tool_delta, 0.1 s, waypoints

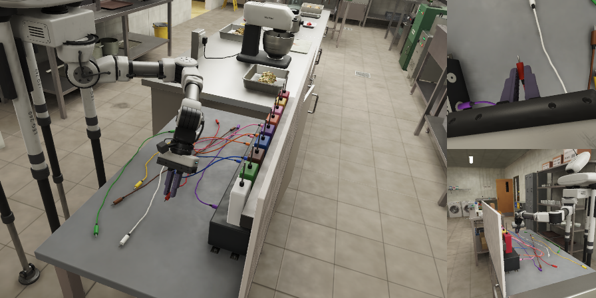R -102 645 736, -18 87 -46, -92 0 38, 10. Base. Camera 717, 5 55 84, 100 -9 0

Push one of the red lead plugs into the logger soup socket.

R519533407508500487490 B500500500
